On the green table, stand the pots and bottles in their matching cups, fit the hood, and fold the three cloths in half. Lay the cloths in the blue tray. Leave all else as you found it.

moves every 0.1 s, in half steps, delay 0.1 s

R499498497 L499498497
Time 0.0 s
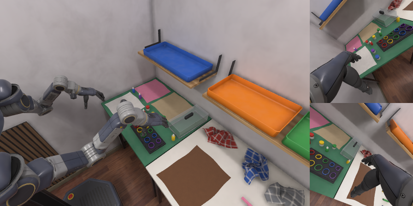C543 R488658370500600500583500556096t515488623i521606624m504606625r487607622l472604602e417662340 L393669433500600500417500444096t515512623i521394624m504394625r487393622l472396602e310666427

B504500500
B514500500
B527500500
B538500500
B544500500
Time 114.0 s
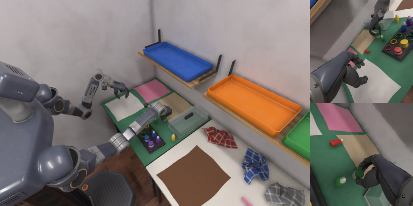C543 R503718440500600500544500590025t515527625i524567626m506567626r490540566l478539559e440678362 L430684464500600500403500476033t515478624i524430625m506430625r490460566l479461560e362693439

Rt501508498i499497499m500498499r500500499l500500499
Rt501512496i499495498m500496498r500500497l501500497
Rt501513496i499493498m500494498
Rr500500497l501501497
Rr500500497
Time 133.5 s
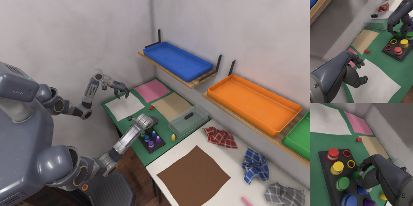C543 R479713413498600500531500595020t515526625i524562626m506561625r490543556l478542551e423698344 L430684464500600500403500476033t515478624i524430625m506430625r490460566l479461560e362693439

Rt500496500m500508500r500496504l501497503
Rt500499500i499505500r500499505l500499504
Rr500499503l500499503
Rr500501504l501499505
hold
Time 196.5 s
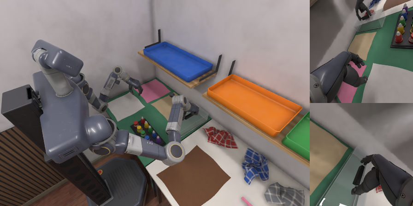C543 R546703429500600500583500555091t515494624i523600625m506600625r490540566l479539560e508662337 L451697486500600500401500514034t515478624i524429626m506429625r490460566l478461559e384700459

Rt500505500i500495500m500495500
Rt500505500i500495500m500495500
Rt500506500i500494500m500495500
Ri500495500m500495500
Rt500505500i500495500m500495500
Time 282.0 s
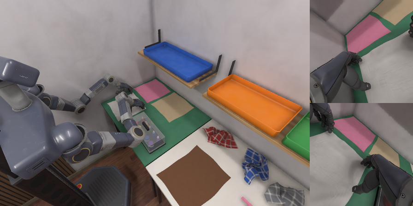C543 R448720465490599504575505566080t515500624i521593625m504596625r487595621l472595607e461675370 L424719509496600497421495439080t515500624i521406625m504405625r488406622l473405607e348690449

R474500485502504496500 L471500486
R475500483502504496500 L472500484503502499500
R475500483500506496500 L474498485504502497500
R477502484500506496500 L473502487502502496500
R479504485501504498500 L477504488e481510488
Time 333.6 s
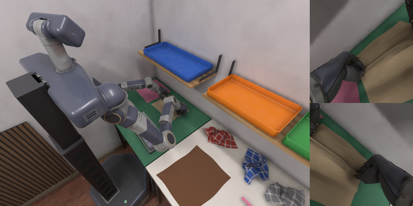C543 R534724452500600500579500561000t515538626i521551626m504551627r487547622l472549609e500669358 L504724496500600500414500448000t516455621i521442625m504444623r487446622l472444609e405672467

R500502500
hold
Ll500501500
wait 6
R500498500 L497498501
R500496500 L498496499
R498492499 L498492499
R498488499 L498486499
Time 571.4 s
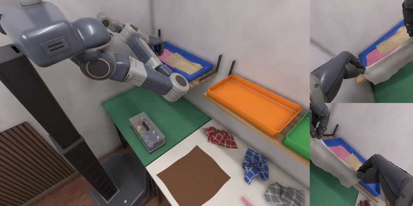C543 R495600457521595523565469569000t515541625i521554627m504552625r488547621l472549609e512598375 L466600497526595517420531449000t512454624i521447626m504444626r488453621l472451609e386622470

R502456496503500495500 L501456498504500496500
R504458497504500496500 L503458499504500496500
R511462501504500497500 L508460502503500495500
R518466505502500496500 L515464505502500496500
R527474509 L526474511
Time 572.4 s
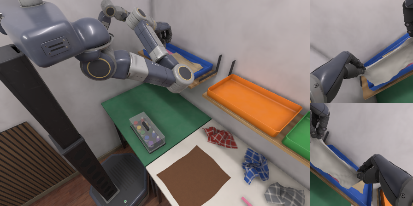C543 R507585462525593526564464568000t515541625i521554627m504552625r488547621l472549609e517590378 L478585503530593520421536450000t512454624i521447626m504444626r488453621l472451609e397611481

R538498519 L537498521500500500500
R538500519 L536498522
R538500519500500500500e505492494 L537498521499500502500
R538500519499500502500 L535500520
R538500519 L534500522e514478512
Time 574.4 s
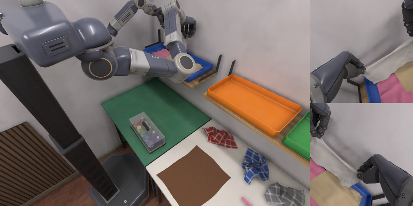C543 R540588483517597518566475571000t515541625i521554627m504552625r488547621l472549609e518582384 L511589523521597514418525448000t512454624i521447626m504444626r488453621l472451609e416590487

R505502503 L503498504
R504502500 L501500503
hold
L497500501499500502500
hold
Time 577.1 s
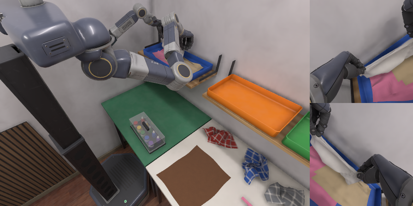C543 R537606480511599512568483571000t515541625i521554627m504552625r488547621l472549609e515590381 L508605521515598509417517447000t512453624i521447626m504444626r488453621l472451609e413598484

R484516487497500501500 L483518489498500504500
R484518487496500503500 L483518489
R486518488 L482516491499500502500
R485516490499500502500 L482518491498500504500e486508502
R483516489497500501500 L482518491
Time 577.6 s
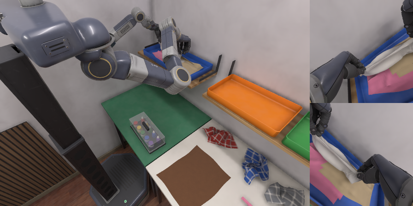C543 R533611477510599511569486571000t515541625i521554627m504552625r488547621l472549609e514594379 L504610518512599508417515447000t512453624i521447626m504444626r488453621l472451609e410602483

R484516487497500501500 L483518489499500502500
R484516487496500503500 L481516488496500503500
R483514489 L480516490
R483514489496500503500 L482516491498500504500
R484514487e500502496 L485514490497500505500
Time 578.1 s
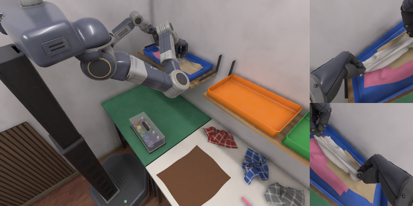C543 R528616475508599508569488572000t515541625i521554627m504552625r488547621l472549609e513597378 L499615515510599506416512446000t512453624i521447626m504444626r488453621l472451609e406606482

R486512488498500504500 L483514489
R486512488496500503500 L483514489498500504500
R487510491496500503500 L486512493498500504500
R488508492 L487510494498500504500
R488508492499500502500 L487508494
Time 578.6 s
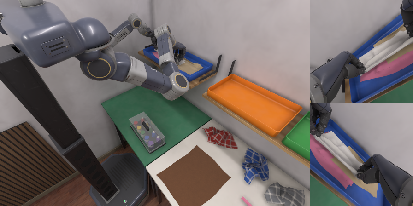C543 R525620472505600506569492572000t515541625i521554627m504552625r488547621l472549609e512598376 L496619513507600504416508446000t512453624i521447626m504444626r488453621l472451609e404609481

R490506493497500501500 L489506495499500502500
R492504494497500501500 L491506496
R493502496 L493504496499500502500
R495502497499500502500 L494502499
hold
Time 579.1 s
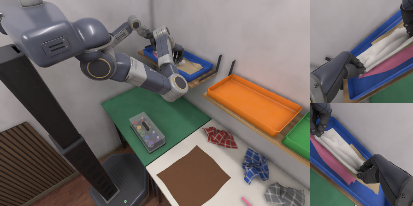C543 R523621471504600504569494572000t515541625i521554627m504552625r488547621l472549609e511599376 L494621511505600503416506446000t512453624i521447626m504444626r488453621l472451609e403610480

hold
hold
R497500496 L496500498
R496500496 L495502497499500502500
R496500496497500501500 L493502496
R494502495 L491502496498500504500
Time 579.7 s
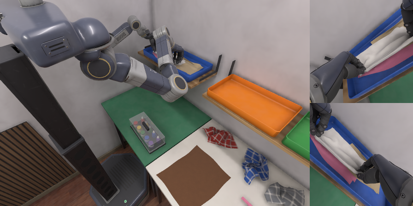C543 R522622470503600504570495572000t515541625i521554627m504552625r488547621l472549609e511600376 L493622511504600502416505446000t512453624i521447626m504444626r488453621l472451609e403610480

R493502496499500502500 L491504496
R494502495498500504500 L493502496499500502500
R494500495 L493502496499500502500
R496500496
R496500498498500499500
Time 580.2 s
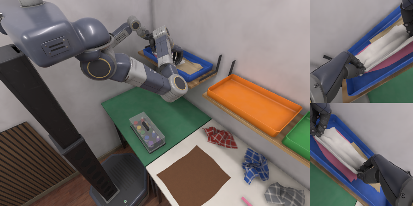C543 R521623469501600502570498572000t515541625i521554627m504552625r488547621l472549609e511600376 L492623510502600501416502446000t512453624i521447626m504444626r488453621l472451609e402611479

hold
hold
Lt505478491
R501496498t501515494i499490496m500498498r499504501l499504500 L499498502t505486495i499508497m500504497r499496501l499496500
R503496499t500500498i500503499m500506499r500511501l499508500 L499496502t504504499i499497499m500498498r499489501l499490501
R502496501t500490500i500508499m500511500r500514501l500513500 L500496500t503514500i500487501m500493499r500486500l499484501
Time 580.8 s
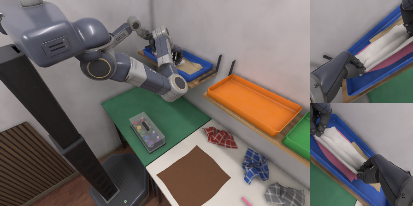C543 R521623469501600501570498572000t515541625i521555627m504552625r487548622l472550609e511600376 L492623510502600501416502446000t512453624i521447626m504443626r488452622l472450609e402611479

R502494501t500487500i500509499m500511500r501509500 L502496501t504517500i500487500m500493500l500489500
R499494502r500508499l500507500 L502494501t502515500i500493499r500493500l501495499
R499496502t500496500i500503500m500502500l501505500 Lt500506500i500499499r500496500l501497499
R499496502 L499496497
R498496499r500501500 Li500501500
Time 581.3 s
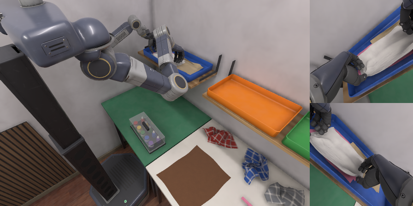C543 R522622470501600501570498572019t515530624i521564625m504564625r488563621l472564609e511599377 L492622511502600501416502446020t515471624i521435625m504436626r487437622l472436609e403610480

hold
L498498499
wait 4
R497498501
L496498500
hold
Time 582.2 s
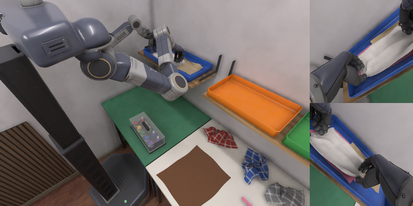C543 R522622470501600501570498572019t515530624i521564625m504564625r487565621l473566609e511599377 L493622511502600501416502446019t515471624i521436625m504436626r487436622l472434609e403610480

L498500499
hold
L498496499
R496494498 L496494498
R496490498 L496490498
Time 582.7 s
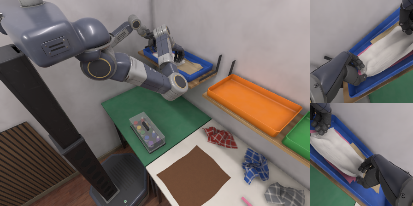C543 R522622470501600501570498572019t515530624i521564625m504564625r487565621l473566609e511599377 L493622511502600501416502446019t515471624i521436625m504436626r487436622l472434609e403610480

R496484498 L498486499
R498480499 L498480499
R498478499 L498476499
R498476499503500499500 L498474499
R498474499e509484504 L498474499
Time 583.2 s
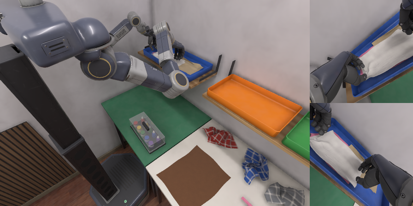C543 R522617470501600501570498572019t515530624i521564625m504564625r487565621l473566609e512597378 L493617511502600501416502446019t515471624i521436625m504436626r487436622l472434609e404608481

R499474497 L497474496503500499500
R497476496 L497476496
R496478498 L498478499
R498482499 L498482499
R498486499 L498488499
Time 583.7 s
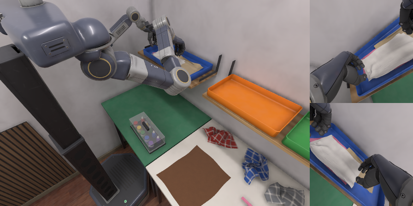C543 R522611470502600503570497572019t515530624i521564625m504564625r487565621l473566609e514594379 L493611511502600502416503446019t515471624i521436625m504436626r487436622l472434609e406605483

R498490499501500498500 L498490499
R498494499
hold
R496498498
L496498498
hold
R497498496t500491500i500508500m500509500r500509500l500509500 L495498497501500498500t500508500i500491500m500492500r500491500l500491500
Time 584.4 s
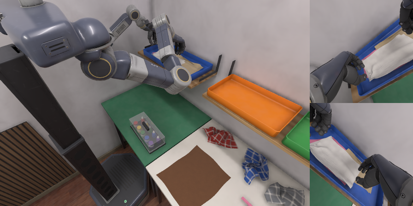C543 R522609470503600503570496572019t515530624i521564625m504564625r487565621l473566609e515593380 L493609511502600502416503446019t515471624i521436625m504436626r487436622l472434609e407604483

R495496493t500483500i500517500m500515500r500515500l500515500 L493496496t500517500i500483500m500486500r500483500l499484500
R489494486501502498500t500476500i500523500m500521500r500521500l499520500 L486494493501500498500t500523500i500477500m500480500r500477500l500480500
R486492479504502497500t500474500i500525500m500523501r500525500l500521497 L479494489502500496500t500526500i500475500m500476500r500480501l500480498
R482492473504502497500t500478500i500522500m500524501r500524500l500518494 L471492486503500495500t501522500i500478500m500473500r500475500l501481494
R477490466504504496500t500483498i500514499m500520500l500515493 L466488483503500495500t500517498i500486499m500480499r500482499
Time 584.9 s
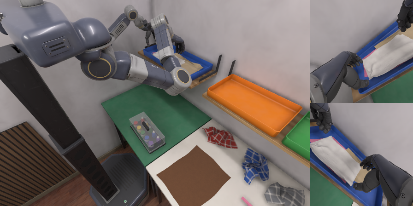C543 R520608468504600504570494571068t515505625i521589626m504587626r487588622l472590609e514594378 L490609510504600503416505446067t515494625i521411626m504414626r487412622l472411609e405606483

R473488460505504494500i500507499r500508500 L461486480503500495500t500510498i500492498l500492496
R473488451505504494500i500504499r500505500e497510470 L453488478505500494500t500505499
R473490446504504496500e497510465 L447490476505500494500r500499500l499494497
R478494442503504495500e494514463 L445494477503500495500
R483498440502504496500e491518460 L446498478502498496500
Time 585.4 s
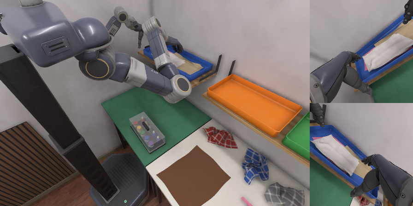C543 R514605456509599509572487568096t515488623i521606624m504607626r487607622l472604602e513598370 L479606505511599507416513446096t515512623i521395624m504394625r487394622l472397603e397613479

R489502438501504498500e487520455 L446502478
R493506438501504498500e484522452 L446504478500500500500
R497506440501504498500e480520450 L448506478501500498500
R496506442500504500500e480518452 L451506482
R496506446500504500500 L453506483
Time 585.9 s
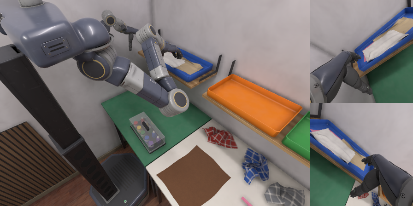C543 R512606440512599511575484565096t515488623i521606624m504607626r487607622l472604602e509604356 L465606499513599509417516446096t515512623i521394624m504394625r487393622l472395602e388620473

R496506451500504500500 L457506483500500500500
R497506456 L461506485
R497506461501502498500 L464506487
R498504463 L468504488500500500500
R496502467498502499500 L471504490
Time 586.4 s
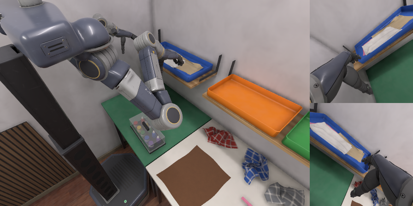C543 R512608427513599511576483562096t515488623i521606624m504607626r487607622l472604602e501609344 L454608495514599509418517446096t515512623i521394624m504394625r487393622l472395602e382625466

R496502471500502500500 L474502489501498498500
R498504477500502500500 L479502492
R498502481e489500481 L483502494
R498500486500502500500 L487502495
R496500489 L488500496
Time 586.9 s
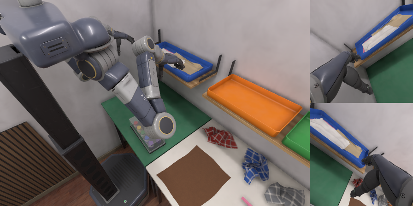C543 R511609420513599511577483561096t515488623i521606624m504607626r487607622l472604602e496611337 L448609493515598509418518445096t515512623i521394624m504394625r487393622l472395602e379628461

R496500494 L493500496
L496500498
hold
hold
hold
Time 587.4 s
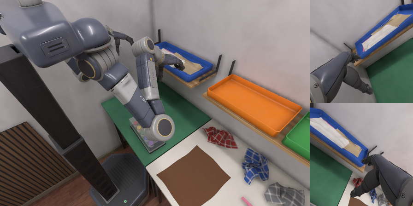C543 R511609418513599511578483561096t515488623i521606624m504607626r487607622l472604602e495612336 L447609492515598509418517445096t515512623i521394624m504394625r487393622l472395602e378628460

hold
hold
hold
hold
hold
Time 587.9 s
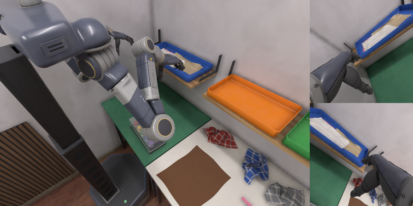C543 R511609418513599511578483561096t515488623i521606624m504607626r487607622l472604602e495611336 L447609492515598509418517445096t515512623i521394624m504394625r487393622l472395602e378628460

hold
hold
hold
hold
hold
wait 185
done
